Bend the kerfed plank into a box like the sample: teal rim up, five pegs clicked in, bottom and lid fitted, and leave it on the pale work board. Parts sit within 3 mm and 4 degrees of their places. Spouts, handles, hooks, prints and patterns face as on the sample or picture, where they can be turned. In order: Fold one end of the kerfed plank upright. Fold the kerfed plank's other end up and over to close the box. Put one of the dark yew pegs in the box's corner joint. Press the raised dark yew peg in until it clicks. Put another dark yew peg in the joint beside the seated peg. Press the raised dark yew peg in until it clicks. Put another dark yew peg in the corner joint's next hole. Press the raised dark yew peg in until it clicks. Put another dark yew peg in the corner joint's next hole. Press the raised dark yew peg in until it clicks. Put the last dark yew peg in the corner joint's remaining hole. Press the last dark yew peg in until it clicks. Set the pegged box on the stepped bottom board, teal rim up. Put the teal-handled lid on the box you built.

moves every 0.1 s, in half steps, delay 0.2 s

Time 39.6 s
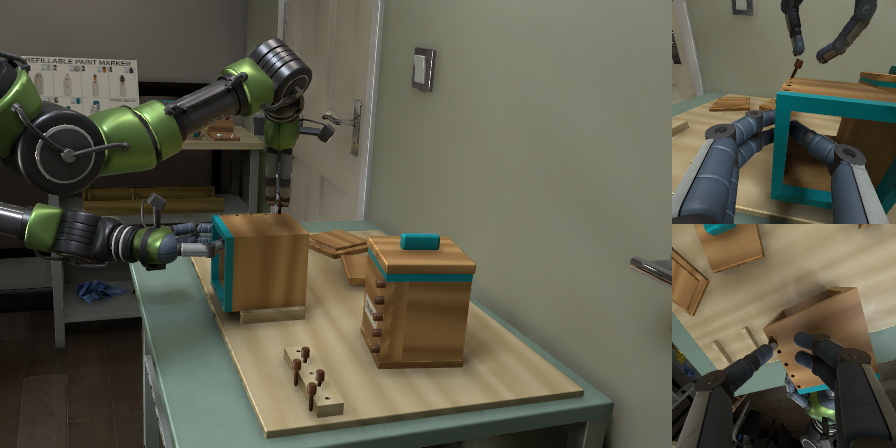C516 R480574544500598519498519402023t500479645i512519647m488519646e416545461 L457596542590500544544502410006t500511643i512489645m488489645e319567523

R497510508
R497510510t500500501
R497512510500500500500
R497516508
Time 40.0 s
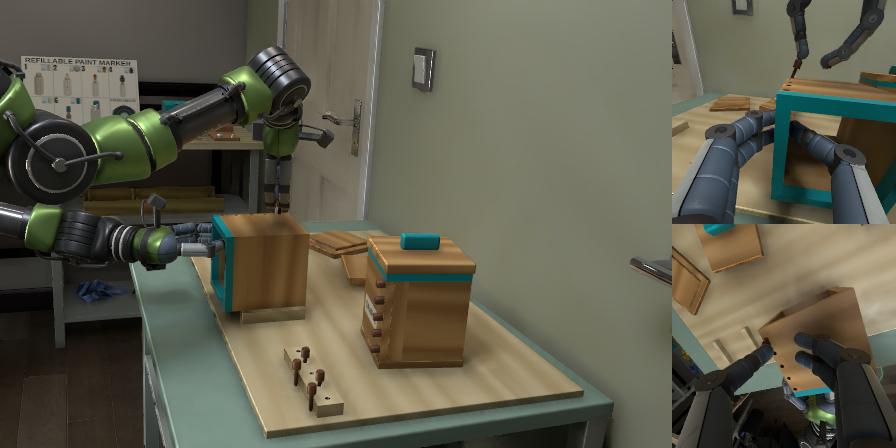C516 R480576543500598522498522402022t500480645i512519647m488519646e415546460 L457596542590500544544501410006t500511643i512489645m488489645e319567523

R498518506t500499501
R496520502
R497524500
R498524499
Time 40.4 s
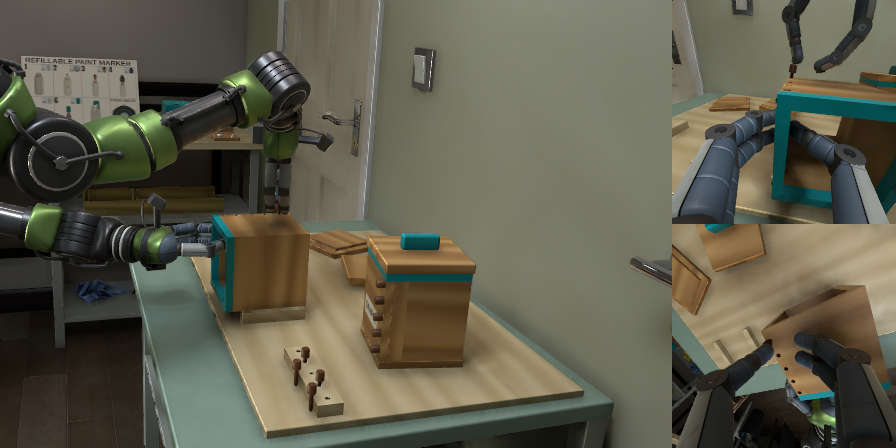C516 R480577544500598522498522402022t500480645i512519647m488519646e415546460 L457596542590500544544501410006t500511643i512489645m488489645e319567523

R498522499
hold
Rt500498501
hold
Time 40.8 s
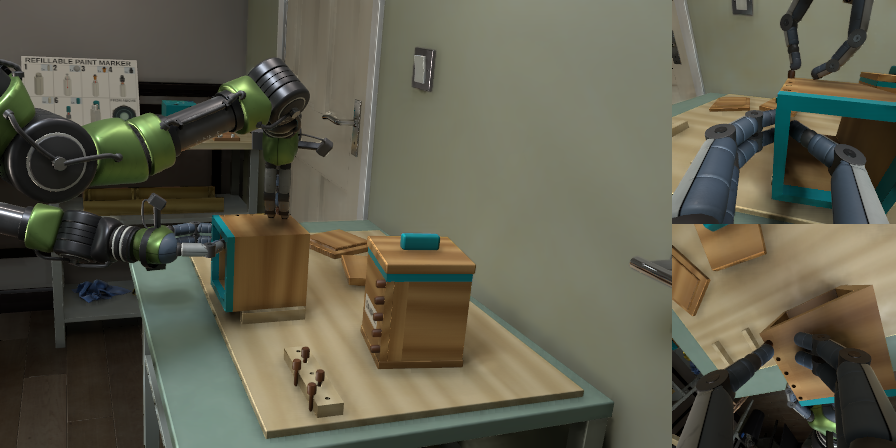C516 R480580545501597523498523403022t500480645i512519647m488519646e415546460 L457596542590500544544501410006t500511643i512489645m488489645e319567523

hold
R497512498
R496506495
R499492484494498501500t500503499i500497499m500498499
R503478470493496499500t500508497i500493498m500494498
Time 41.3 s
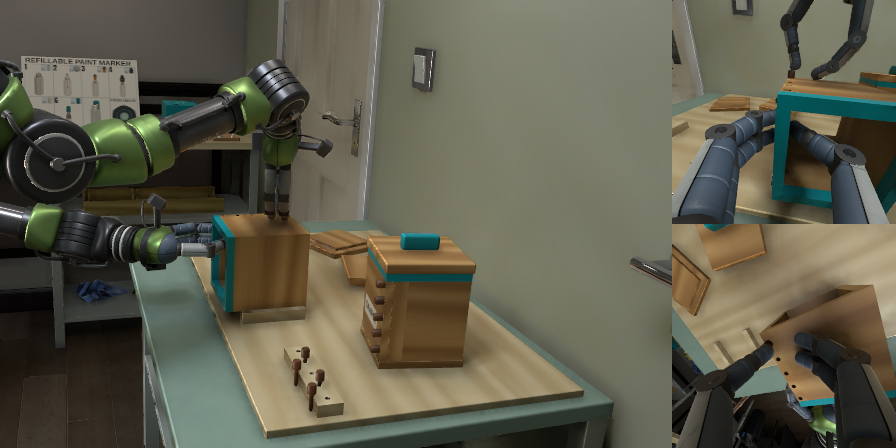C516 R480580545501597523498523403022t500480645i512519647m488519646e415546460 L457596542590500544544501410006t500511643i512489645m488489645e319567523

R511466440491494498500t500514495i500489497m500490497
R516458411491492498500t500512496i500491497 L498498499
R521460385488490499500t500507498i500494498
R523464372486488499500t500491504i500507503m500506503
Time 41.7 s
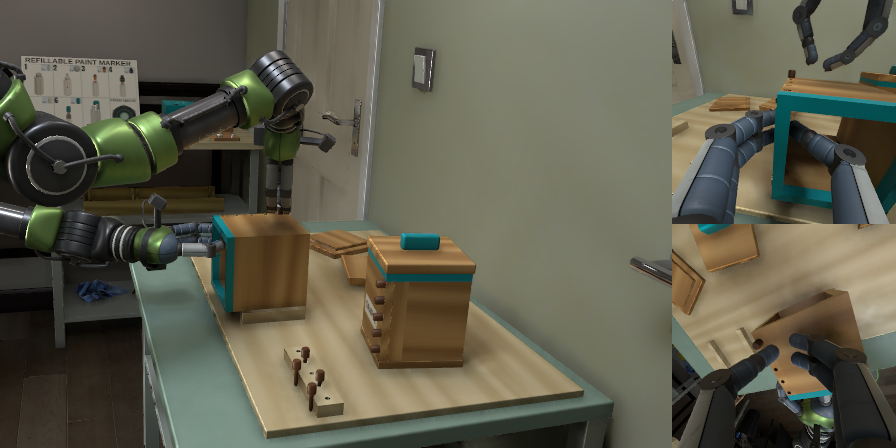C516 R481576539500598520501520402007t500488642i512512645m488513644e415547459 L458596543590500544544501410006t500511643i512489645m488489645e319567523

R526476368484486498500
R526490368484486498500i500508503
R528514370486484499500
R526532371486486499500
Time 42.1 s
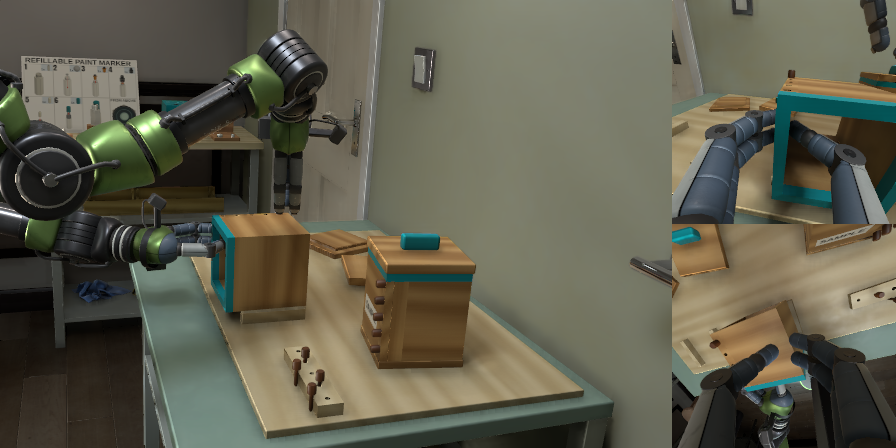C516 R485571517501599512508512401015t500484645i512515646m488515646e417549452 L458596542590500544544501410006t500511643i512489645m488489645e319567523

R525550373486486499500
R523556376484486498500
R523560376484486498500
R523560376484486498500
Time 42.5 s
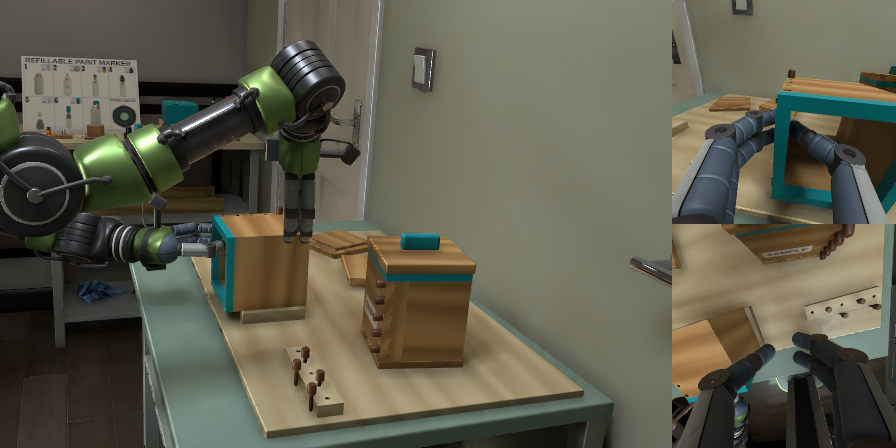C516 R490577495501600505516504401018t500482645i512517647m488517647e418551444 L458596542590500544544501410006t500511643i512489645m488489645e319567523

R524560374487486497500
R524560377487486497500
R522560380487486497500
R520554389486486499500
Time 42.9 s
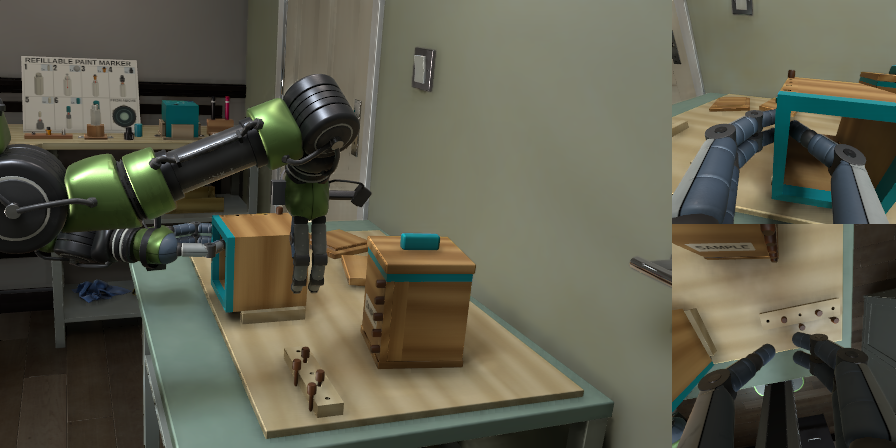C516 R494587474502600496524496403018t500482645i512518647m488517647e417553437 L458596542590500544544502410006t500511643i512489645m488489645e319567523

R516544411488490499500
R512530436491492498500
R505516464
hold
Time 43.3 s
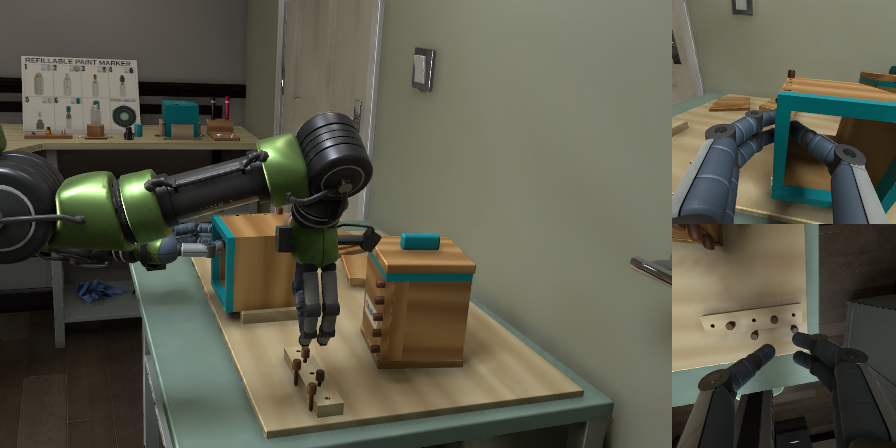C516 R498596456503599490531489406018t500482645i512518647m488517647e417554431 L458596542590500544544502410006t500511643i512489645m488489645e319567523

hold
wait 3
R499498502
R499498504
hold
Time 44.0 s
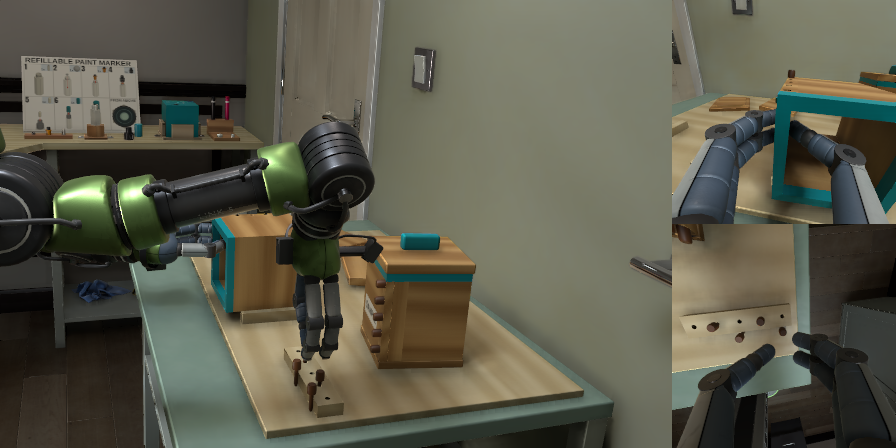C516 R498598453504599488532487406018t500482645i512518647m488517647e417554429 L458596542590500544544502410006t500511643i512489645m488489645e319567523

hold
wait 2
R498506499
R498514499
R500530497
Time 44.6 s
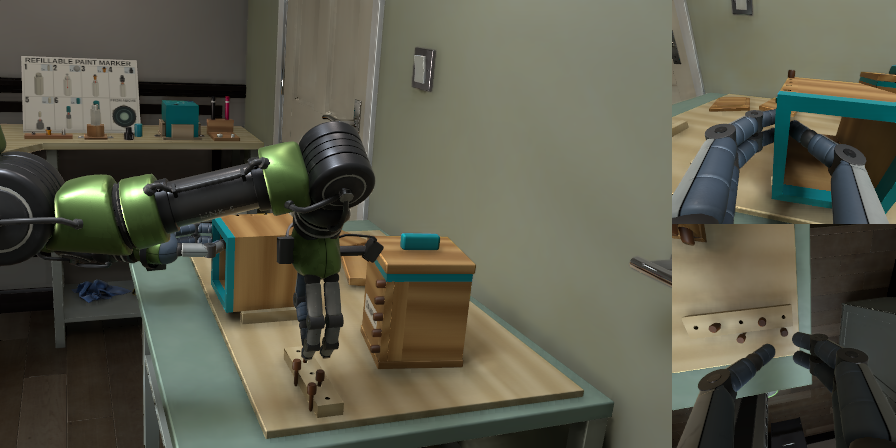C516 R499598453504599488532487406018t500482645i512518647m488517647e418554430 L458596542590500544544502410006t500511643i512489645m488489645e319567523

R501540498
R501546498
R501544498
R500538497
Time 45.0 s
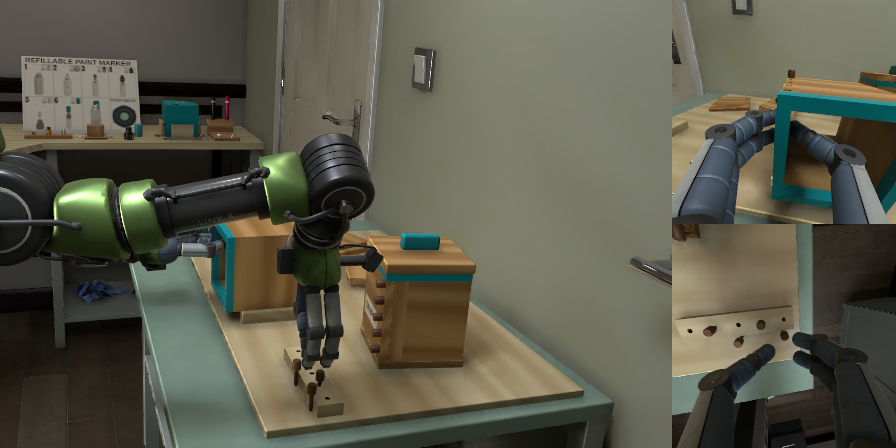C516 R499602453504599488532488406018t500482645i512518647m488517647e417554429 L458596542590500544544502410006t500511643i512489645m488489645e319567523

R498532499t500504500i500495500m500496500
R497522500t500505500m500495500
R497514500t500505500i500494500m500495500
R497508500t500505500i500495500m500495500
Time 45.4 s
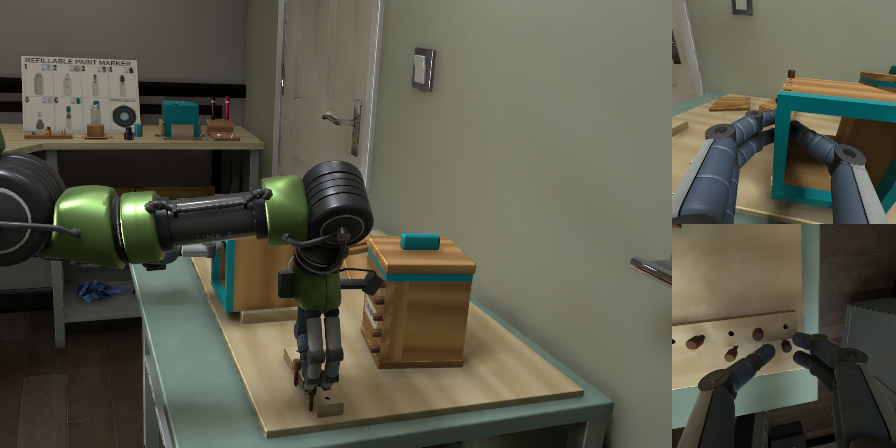C516 R499609453504599488532488406018t500482645i512517647m488517647e417554429 L458596542590500544544502410006t500511643i512489645m488489645e319567523

Rt500503499i500497499m500498499
Rt500503499i500497499m500497499
hold
Rt500502500i500498500
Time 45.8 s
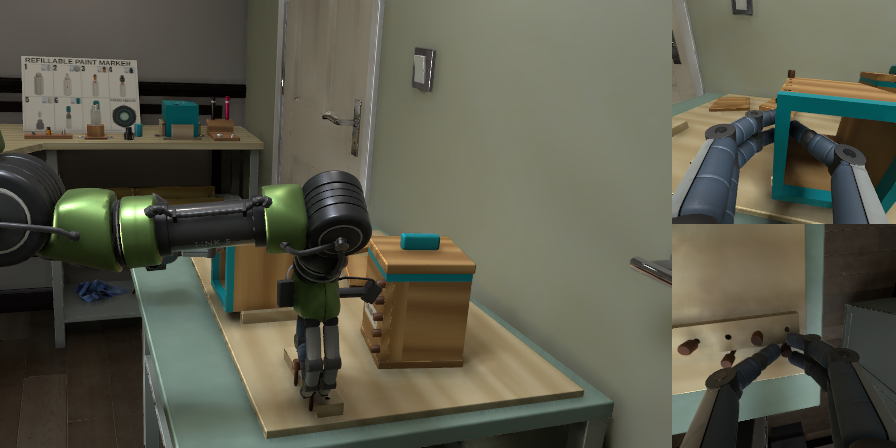C516 R499612453504599488532487406006t500488645i512511647m488511647e417554429 L458596542590500544544502410006t500511643i512489645m488489645e319567523

R498496499
R498492499
R497484500m500497499
R497468500t500502499
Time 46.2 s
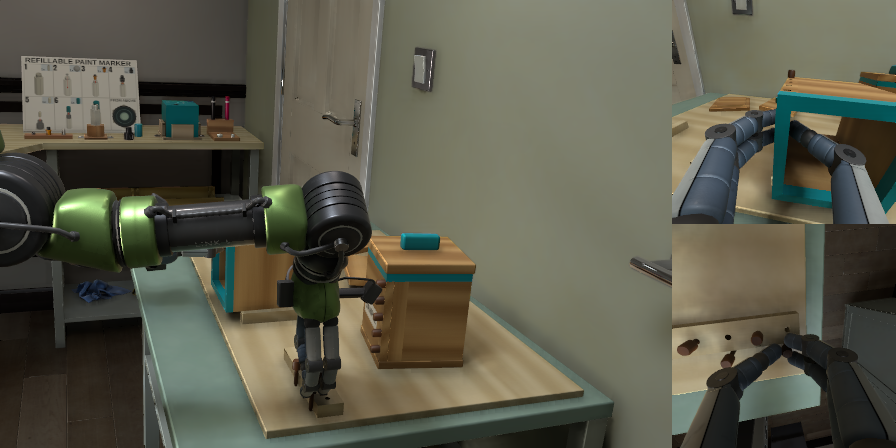C516 R499612453504599488532487406003t500489645i512509646m488511646e417554429 L458596542590500544544502410006t500511643i512489645m488489645e319567523

R498450503
R495434516500502500500
R489424534500504500500
R481424564500508500500
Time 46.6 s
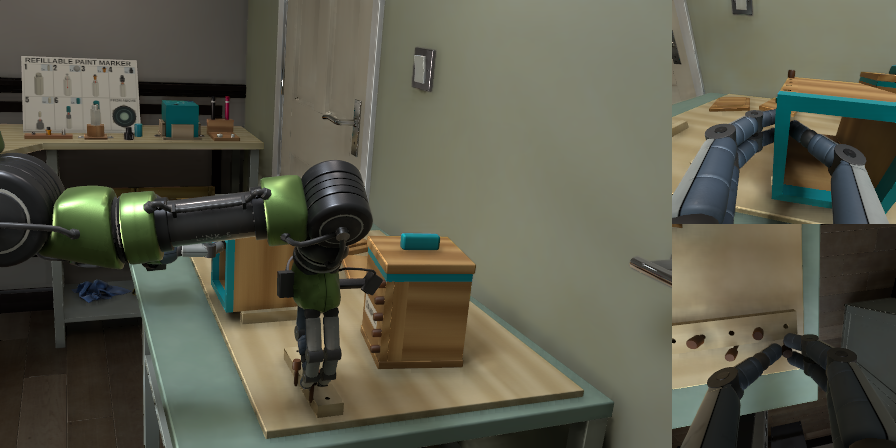C516 R499607453504599488532488406002t500490645i512508646m488510646e417554429 L458596542590500544544502410006t500511643i512489645m488489645e319567523

R474426586499510502500
R469432605500510500500
R468434614500512500500
R467438618500512500500
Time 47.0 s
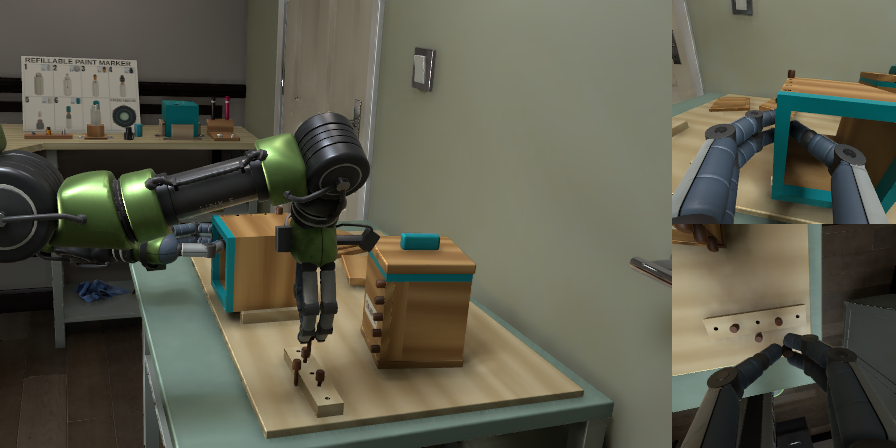C516 R497595462504599488529487405002t500490645i512508646m488510646e417554433 L458596542590500544544502410006t500511643i512489645m488489645e319567523

R467438618500512500500
R466438616500512500500
R466436616500512500500
R465438617500512500500
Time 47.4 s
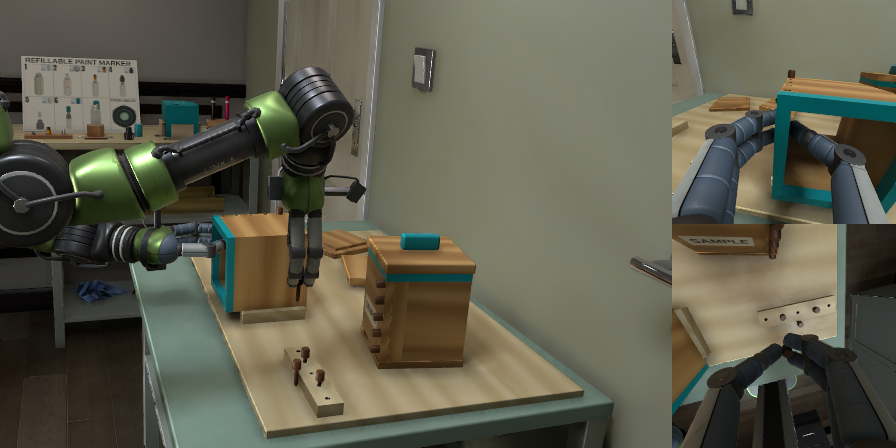C516 R492584481503599487522487403002t500490645i512508646m488510646e417552441 L458596542590500544544502410006t500511643i512489645m488489645e319567523

R467442618502512501500
R465452617502512501500
R467464618503512500500
R465480617501512498500
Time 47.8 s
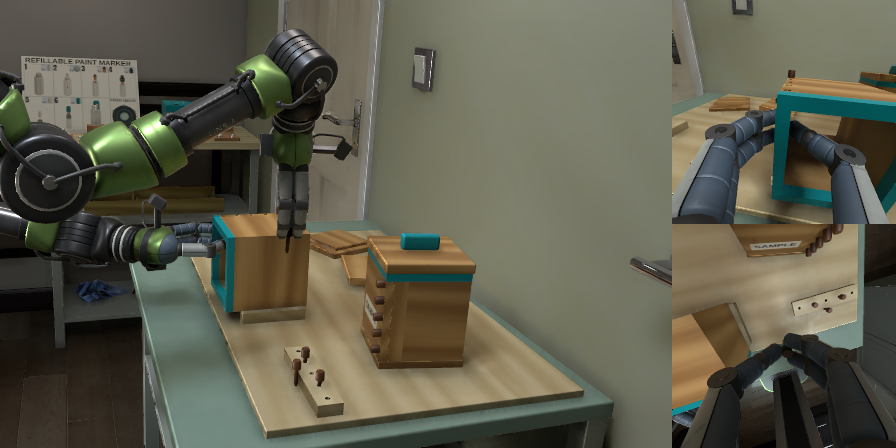C516 R486574501502599487516486402002t500490645i512508646m488510646e419548451 L458596542590500544544501410006t500511643i512489645m488489645e319567523

R467494618501512498500
R467500618501512498500
R467504618500512500500
R466506616500512500500
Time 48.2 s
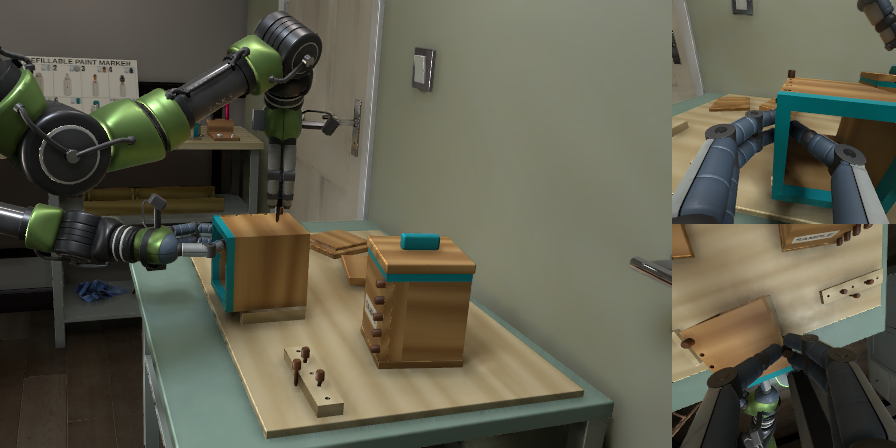C516 R481570522501599487508487401002t500490645i512508646m488510646e419543461 L458596542590500544544501410006t500512643i512489645m488489645e319567523

R468504607501512498500
R472504585501510498500
R481502561
R488500531
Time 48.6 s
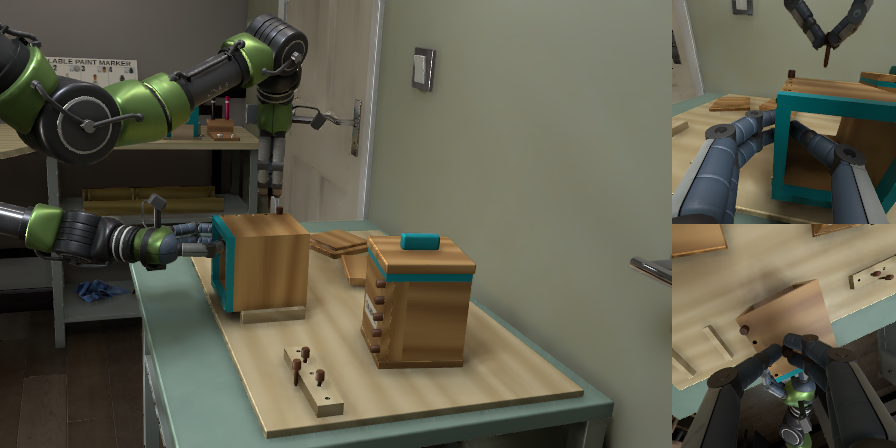C516 R476571542499599486501486401002t500490645i512508646m488510646e418536472 L458596543590500544544501410006t500512643i512489645m488489645e319567523

R496498512
hold
hold
hold
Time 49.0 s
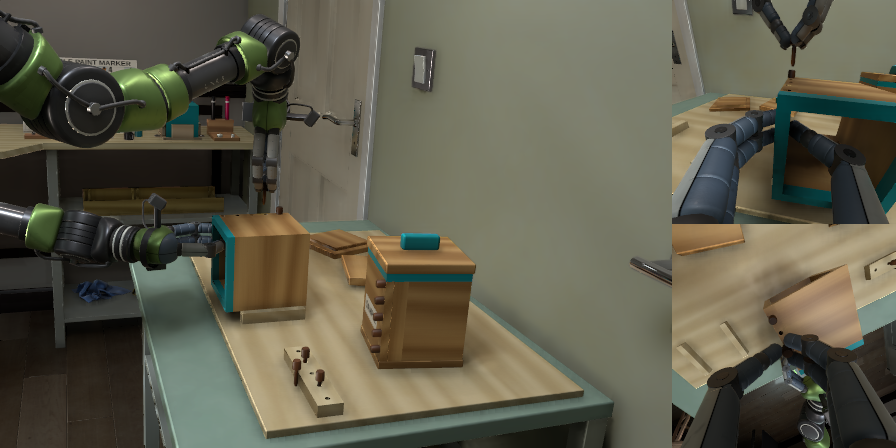C516 R474571550500599486498486401002t500490645i512508646m488510646e417533477 L458596543590500544544501410006t500511643i512489645m488489645e319567523

hold
R498498496
R499498494
hold
R498500496
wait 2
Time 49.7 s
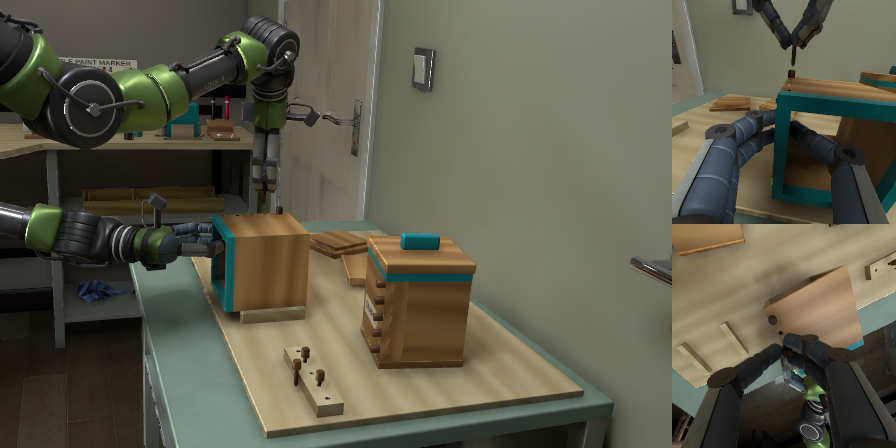C516 R474571550500599487499487401002t500490645i512508646m488510646e417533476 L458596543590500544544501410006t500511643i512489645m488489645e319567523

hold
R501504498501500498500
R503510500
R503518500502500497500
R502520501
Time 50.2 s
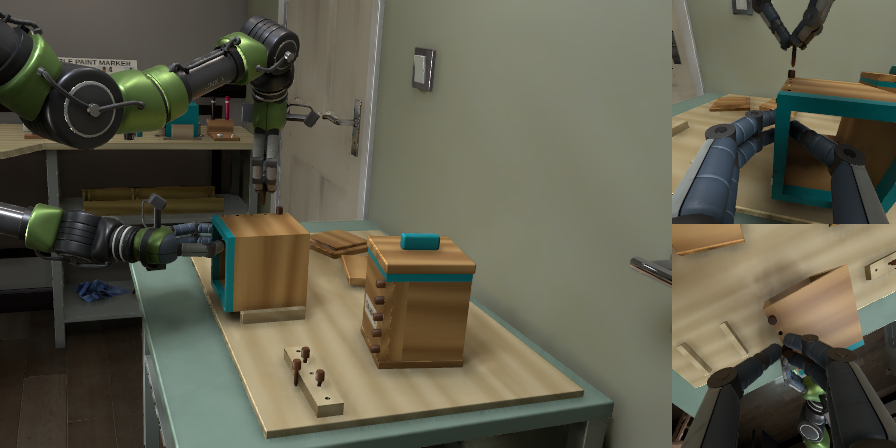C516 R474572550500599487499487401002t500490645i512508646m488510646e417533476 L458596543590500544544501410006t500511643i512489645m488489645e319567523

R500522500
R500520500
R498518499
R498514499
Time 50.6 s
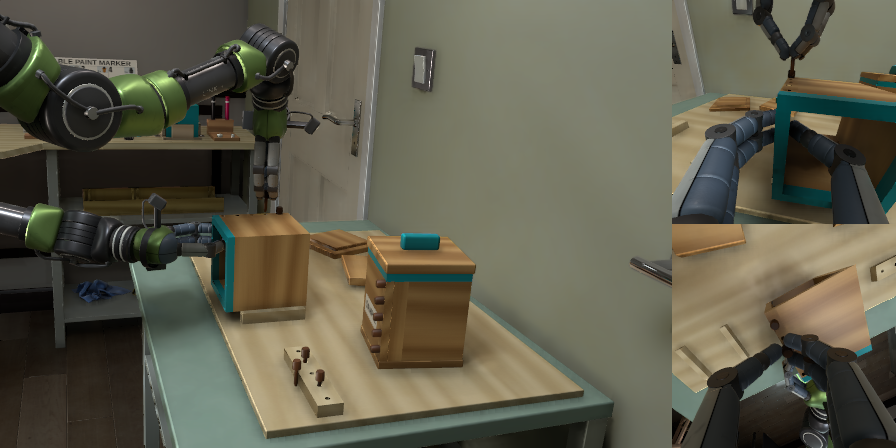C516 R474575550501599488498488401002t500490645i512508646m488510646e417534476 L458596543590500544544501410006t500511643i512489645m488489645e319567523

R498510496
Rm500498500
Rt500501500m500499500
R498500496t500499500i500501500m500501500
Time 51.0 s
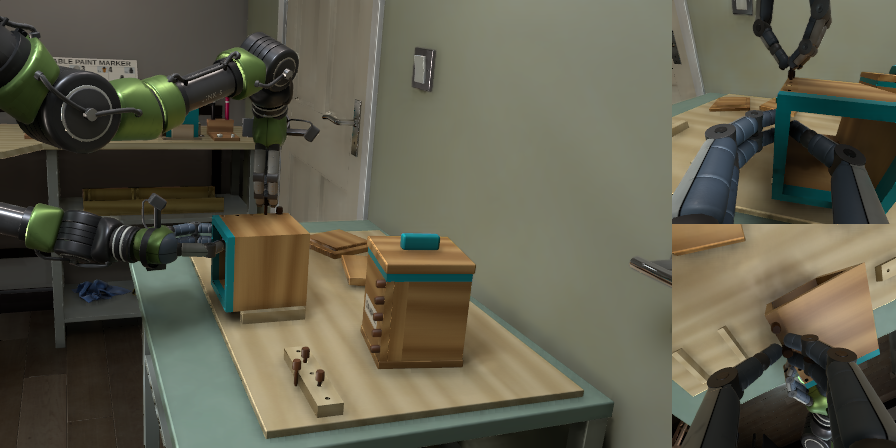C516 R474578550501599488498488401002t500490645i512508646m488510646e417534476 L458596543590500544544501410006t500511643i512489645m488489645e319567523

R499500492t500497500i500503500m500502500
R499496489t500496500i500504500m500504500
R499488489t500495500i500505500m500505500
R499476492t500494500i500507500m500505500
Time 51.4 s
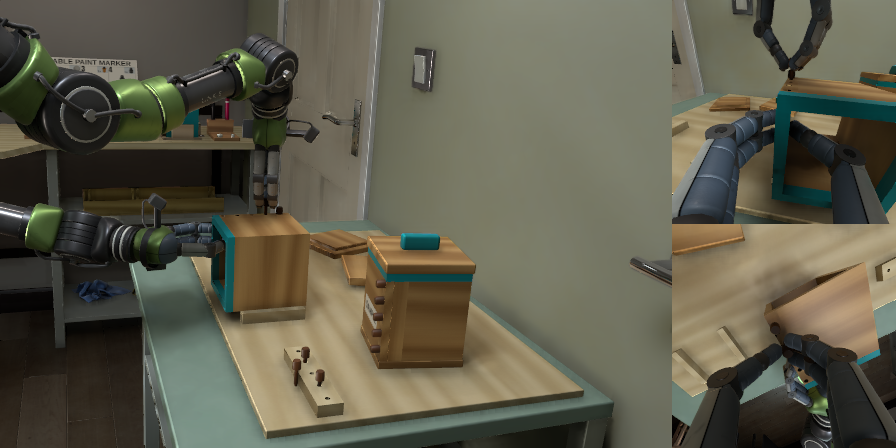C516 R474578550501599488498488401004t500489645i512509646m488511646e416535475 L458596543590500544544501410006t500511643i512489645m488489645e319567523

R499466494m500504500
R498462496
R498470496i500502500
Rt500499500m500501500
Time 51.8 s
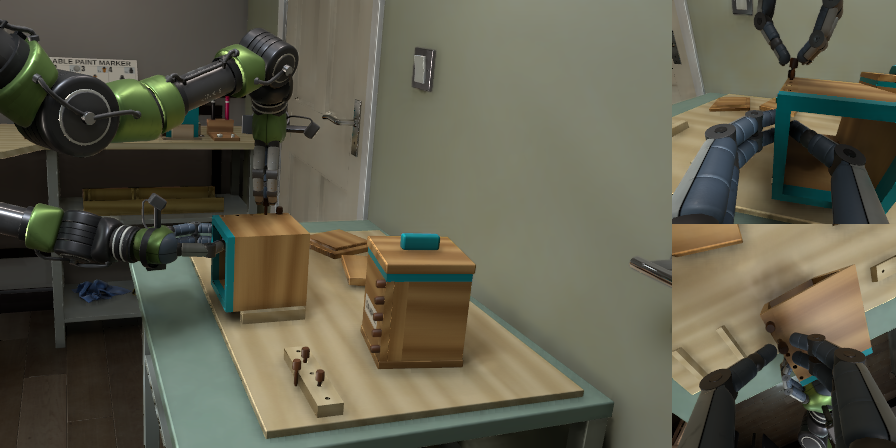C516 R474576549501599488498488401014t500484645i512515646m488516646e416535475 L458596543590500544544501410006t500511643i512489645m488489645e319567523

hold
hold
hold
R500502490514500501500
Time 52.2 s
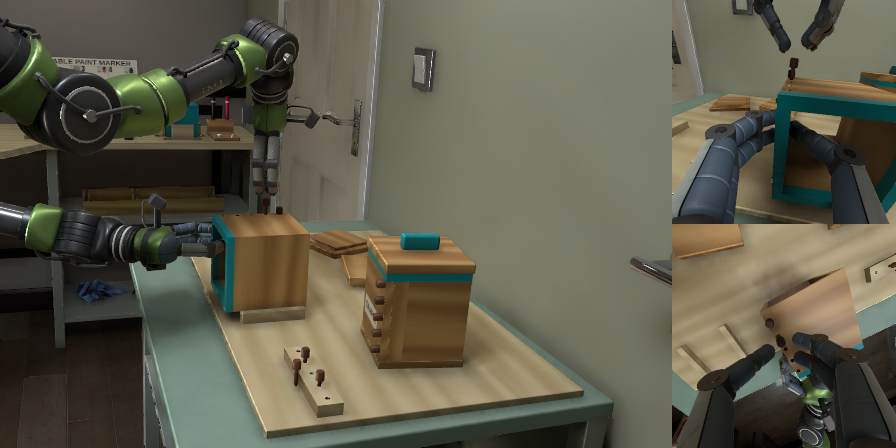C516 R474572548501599488498488401019t500481645i512517646m488518647e417534475 L458596543590500544544501410006t500511643i512489645m488489645e319567523

R500504480526500502500
R502506471536500503500
R500506470537500501500
R499506472538500499500
R500508474537500501500
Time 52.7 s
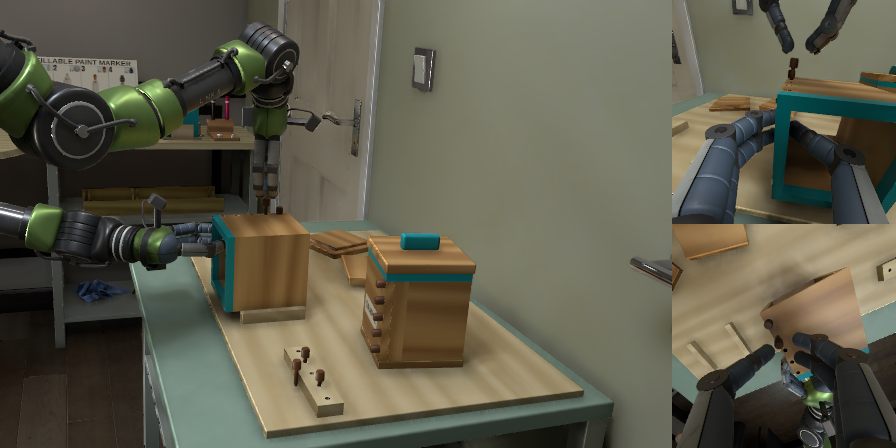C516 R475573547500600499499499400019t500481645i512517646m488518647e416540470 L458596543590500544544501410006t500511643i512489645m488489645e319567523

R499510482527500501500
R499512489
R496514499
R496514502
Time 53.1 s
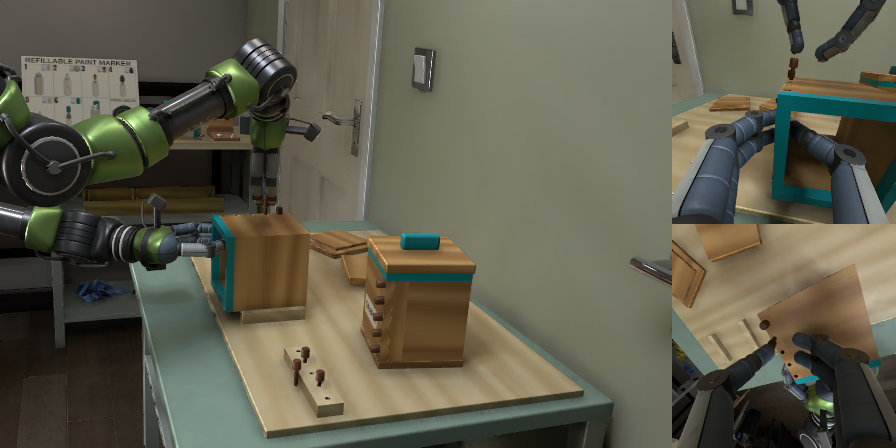C516 R475574543500598520498520402019t500481645i512518646m488518647e412548460 L457596543590500544544501410006t500511643i512489645m488489645e319567523

R495518504
R494520501t500499501
R497522500
R498524499
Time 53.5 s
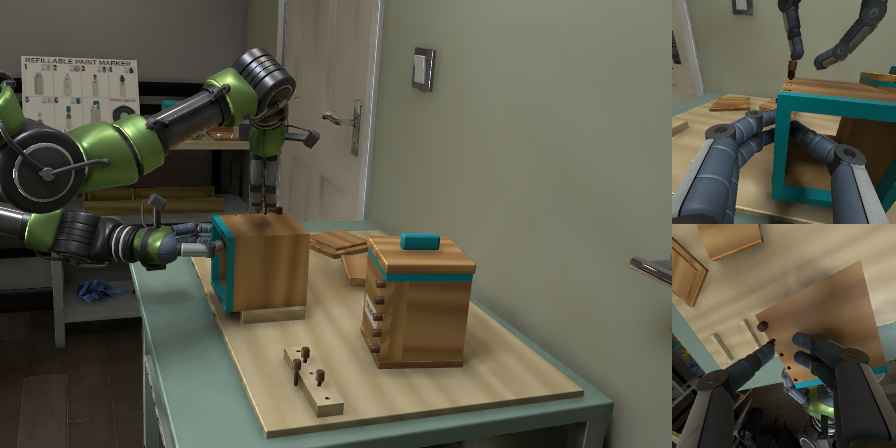C516 R475577543500598522498522402019t500481645i512518646m488518647e411549459 L457596543590500544544501410006t500512643i512489645m488489645e319567523

R497526498
R497524498
R497518498
Rt500499501 Lt500482492i500518491
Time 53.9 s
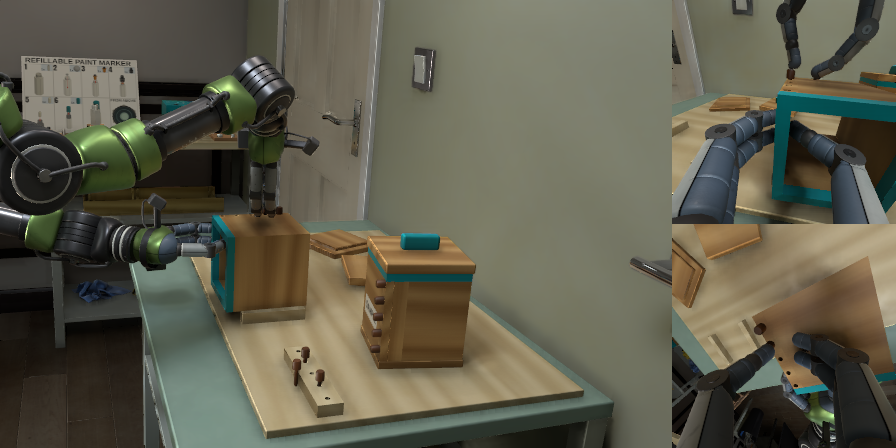C516 R475579543500597523498523403020t500481645i512518646m488518647e411550458 L457596542590500544544501410006t500511643i512489645m488489645e319567523

hold
Rt500499502
hold
R497516498
R497512498
R498504496
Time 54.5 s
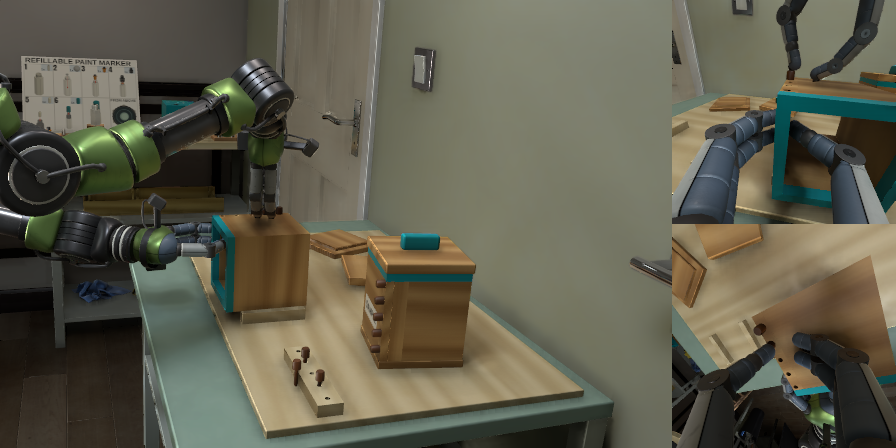C516 R474580543501597524499524403019t500482645i512518646m488518647e411550458 L457596542590500544544501410006t500511643i512489645m488489645e319567523

R500492487494502501500
R506480472493502499500
R516468447492502501500
R526460421490502500500t500501499
R532462396487502500500
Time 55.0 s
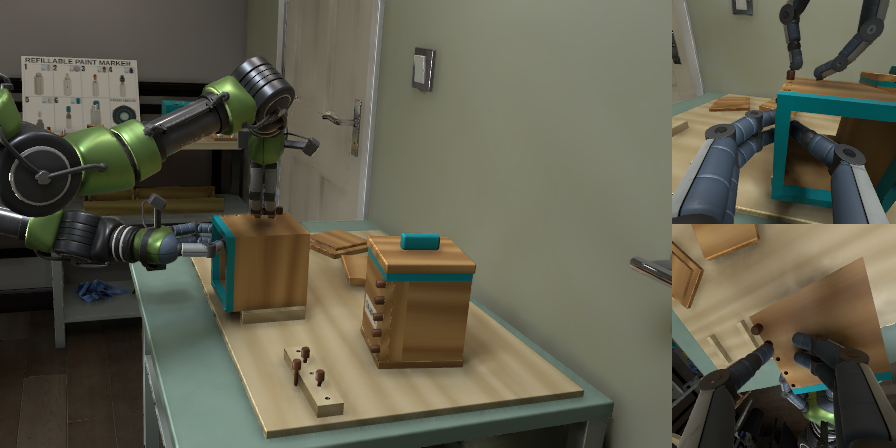C516 R475579542500598522498522402020t500480647i512518646m488518647e411550458 L458596543590500544544501410006t500511643i512489645m488489645e319567523

R537468384486504502500
R539476378486504502500
R540486379486504502500
R539506381484502501500
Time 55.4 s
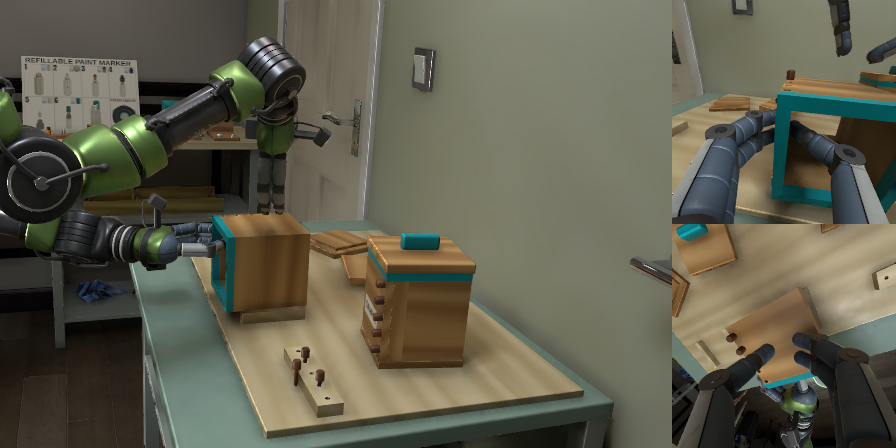C516 R479573529501599517497517401019t500481646i512518646m488518647e413551453 L458596543590500544544501410006t500511643i512489645m488489645e319567523

R538526385484502501500
R536544389484504501500
R534556390484504501500
R534560390484504501500
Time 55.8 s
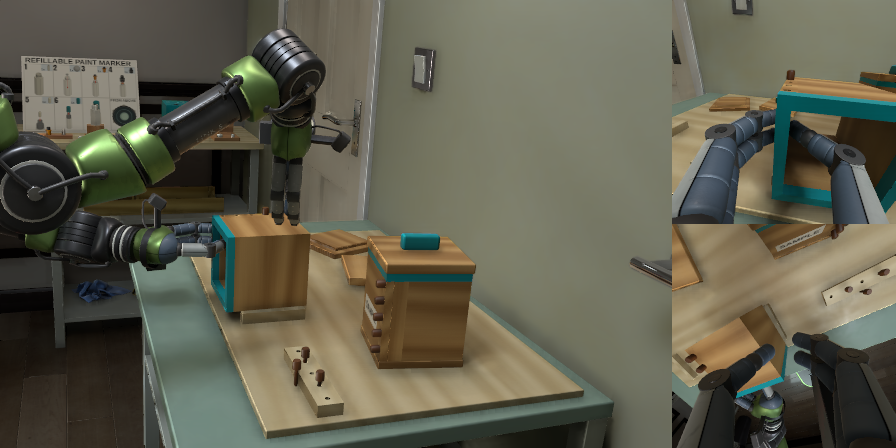C516 R487573506500600508495508400019t500481646i512518646m488518647e415552447 L458596543590500544544502410006t500511643i512489645m488489645e319567523

R534562390484504501500
R534564390484504501500
R536562391486504499500
R534560394487502500500
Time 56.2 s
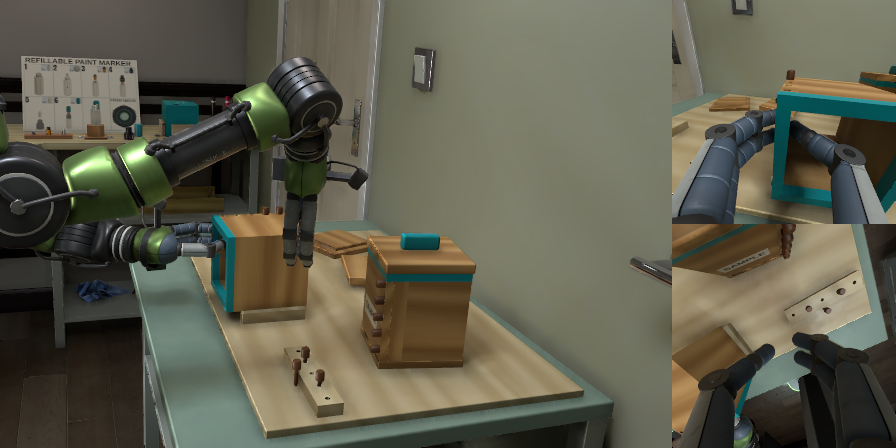C516 R493583487499600499492499400019t500481646i512518646m488518647e415553440 L458596542590500544544502410006t500511643i512489645m488489645e319567523

R533556402487502500500
R526546421490502500500
R518532443493502499500
R509516469496502499500
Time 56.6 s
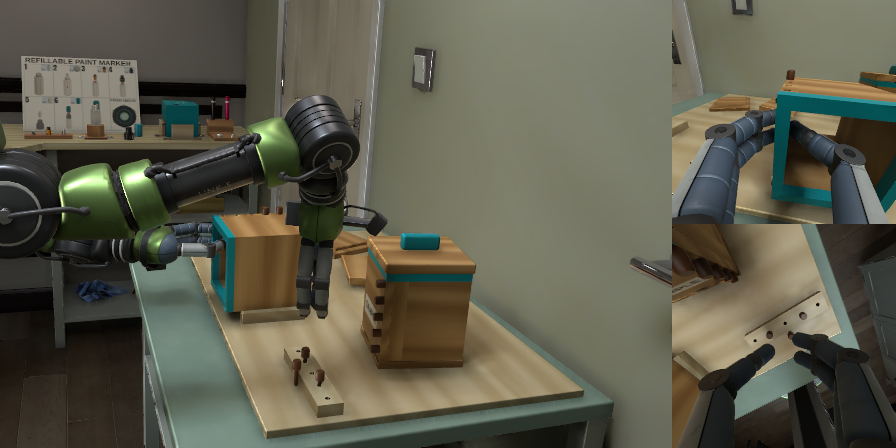C516 R499593469499600491490491401019t500481646i512518646m488518647e416554434 L458596542590500544544502410006t500511643i512489645m488489645e319567523

R502506484
hold
hold
hold
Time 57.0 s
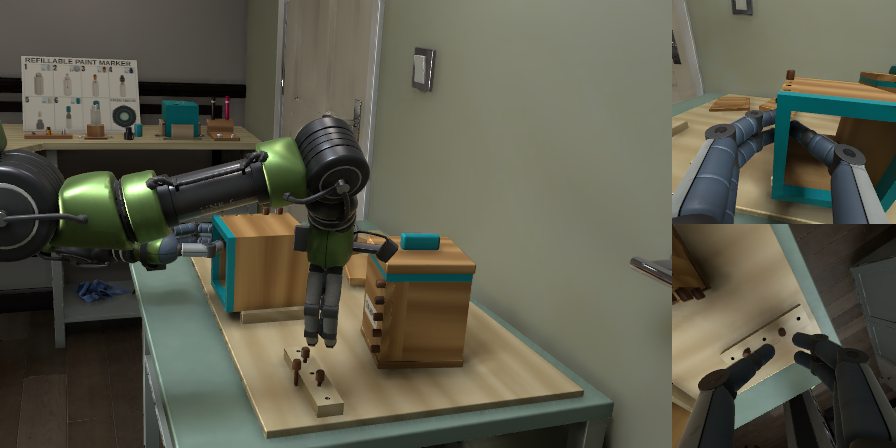C516 R502598461498599488489488401019t500481646i512518646m488518647e417554432 L458596542590500544544502410006t500511643i512489645m488489645e319567523

hold
hold
R498498503
hold
R498498503
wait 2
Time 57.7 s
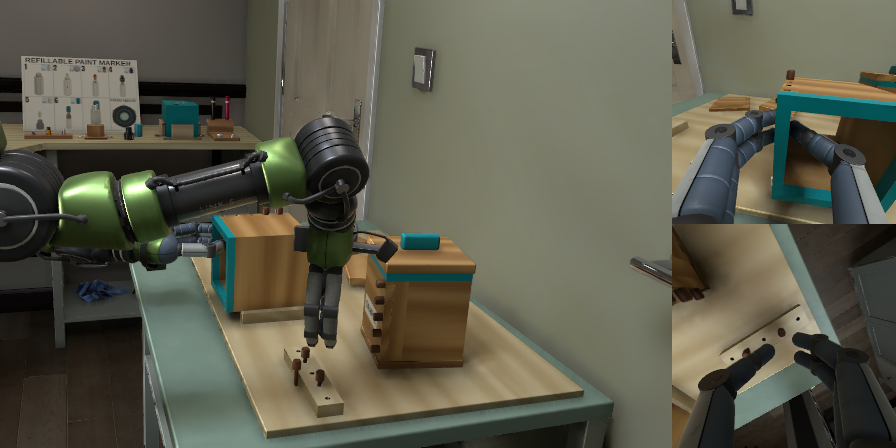C516 R502598461499599488489488401019t500481646i512518646m488518647e417554432 L458596542590500544544502410006t500511643i512489645m488489645e319567523

hold
R497504500
R498514499
R500530500
R501542498
R500546500
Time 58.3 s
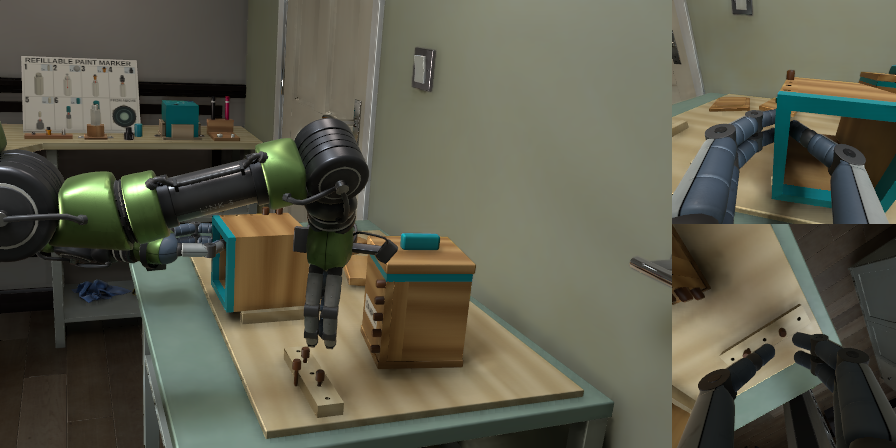C516 R502599462499599488489488401019t500481646i512518646m488518647e417554432 L458596542590500544544502410006t500511643i512489645m488489645e319567523

R500544500
R500538500
R498532499t500505500i500497500m500496500
R498524499t500506500i500496500m500495500
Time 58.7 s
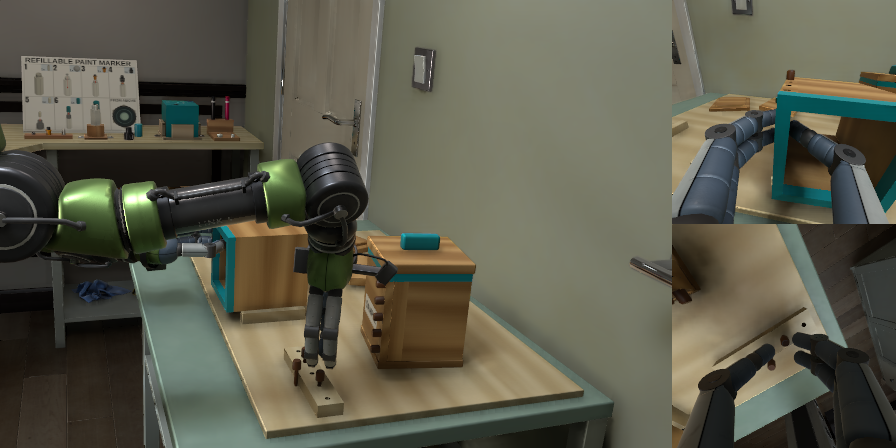C516 R502606462498599488489487401019t500481646i512518646m488518647e417554432 L458596542590500544544502410006t500511643i512489645m488489645e319567523

R497516500i500496500
Rt500505500i500496500m500495500
R497502500i500496500m500495500
Rt500501500i500501500m500499500
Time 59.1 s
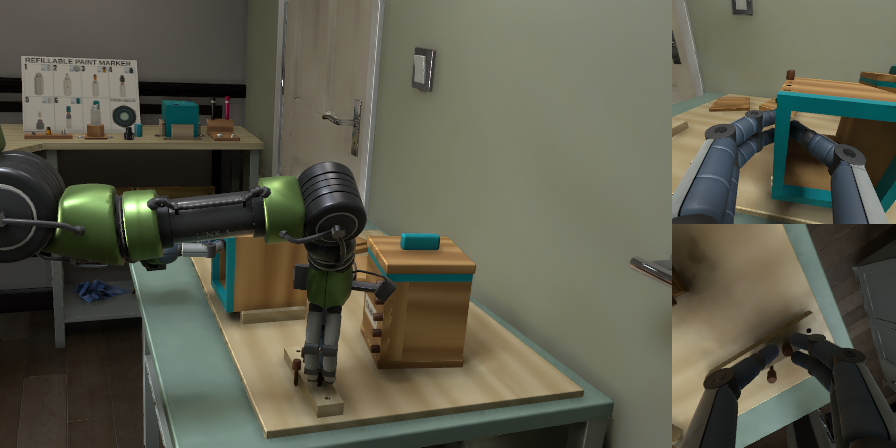C516 R502611462499599488489488401011t500486646i512514646m488514647e417554432 L458596542590500544544502410006t500511643i512489645m488489645e319567523

Rt500504498i500498499m500498499
hold
Ri500498500m500498499
R498492499t500502500
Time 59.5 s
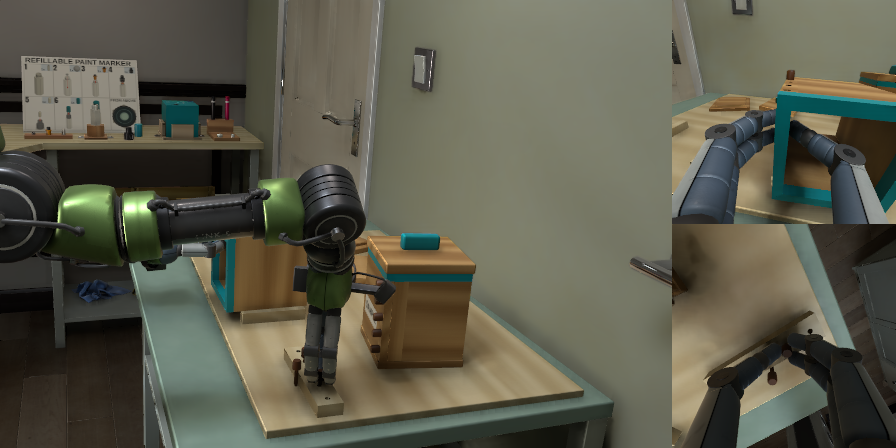C516 R502612462499599488489488401006t500489646i512513646m488511647e416554432 L458596542590500544544502410006t500511643i512489645m488489645e319567523

R497484500m500497499
R497468500t500501500
R496454502
R494436511
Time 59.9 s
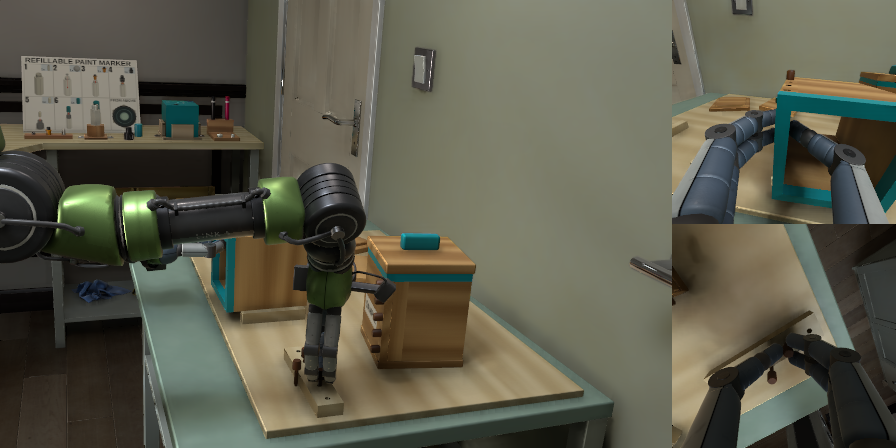C516 R502611462499599488489488401003t500491645i512511646m488512646e416554432 L458596542590500544544502410006t500511643i512489645m488489645e319567523

R488426526500498500500
R478424551
R469426572
R461430589499498502500
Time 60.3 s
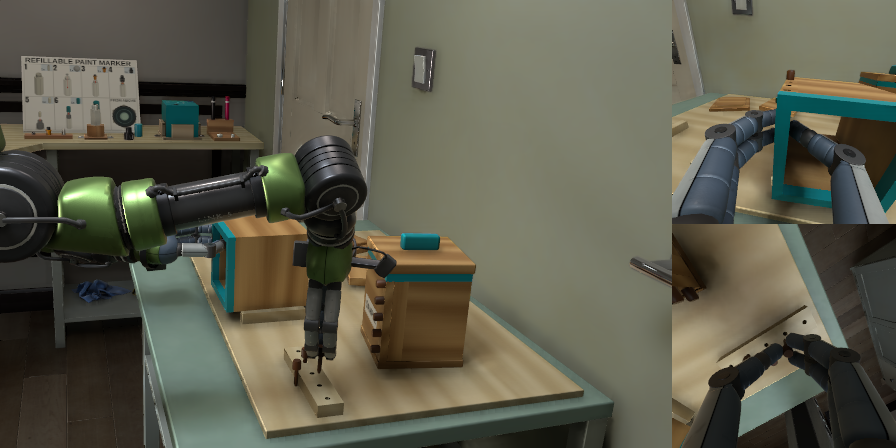C516 R502602463499599488489488401003t500491645i512511646m488511646e416554433 L458596542590500544544502410006t500511643i512489645m488489645e319567523

R459430599499496502500
R456432603
R455434604500496500500
R455434604
